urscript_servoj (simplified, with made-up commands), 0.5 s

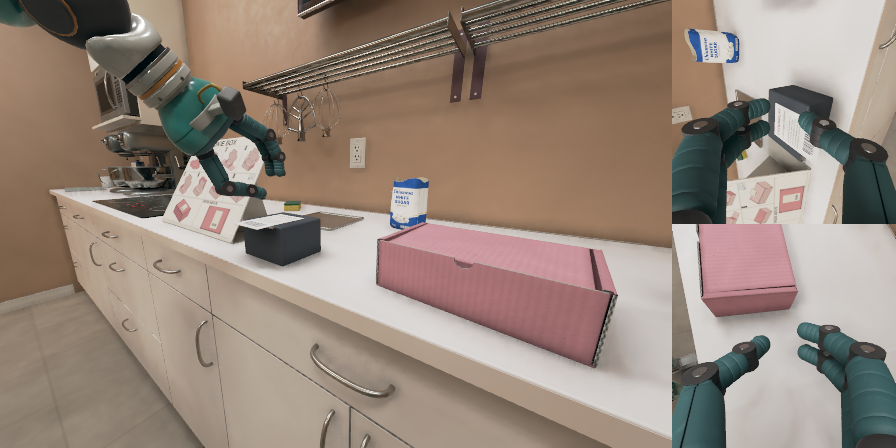R joints 107 80 -99 104 -58 37 -130, 539 -180 1069, 38 55 -74, 91 -35 21, 25, tips 0 -22 146, 12 20 147, -12 20 147. L joints 128 110 -123 136 -124 43 -118, 457 336 1072, 75 -10 -66, -66 7 -75, 26, tips 0 22 146, 12 -21 147, -12 -21 147. Torso joints 482. Base. Head 31 13. Camera 188 48 1090, 83 50 -23, 52 -86 0
right: servoj([1.8731, 1.3945, -1.7215, 1.8124, -1.0125, 0.6444, -2.2763])
right: rq_move(205)
right: set_thumb([0.000, -0.022, 0.146])
right: set_index([0.012, 0.020, 0.147])
right: set_middle([-0.012, 0.020, 0.147])
left: servoj([2.2283, 1.9167, -2.1463, 2.3805, -2.1596, 0.7479, -2.0669])
left: rq_move(203)
left: set_thumb([0.000, 0.022, 0.146])
left: set_index([0.012, -0.021, 0.147])
left: set_middle([-0.012, -0.021, 0.147])
set_torso([0.482])
set_base([0.000, 0.000, 0.0000])
set_head([0.5425, 0.2280])

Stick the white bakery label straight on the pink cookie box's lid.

right: servoj([1.8782, 1.3970, -1.7200, 1.8120, -1.0128, 0.6474, -2.2754])
right: rq_move(204)
right: set_index([0.012, 0.021, 0.147])
right: set_middle([-0.012, 0.021, 0.146])
left: servoj([2.1203, 2.2188, -2.1943, 2.3754, -2.1683, 0.5694, -2.3622])
left: set_thumb([0.000, 0.023, 0.146])
set_torso([0.481])
set_base([0.000, 0.000, -0.0001])
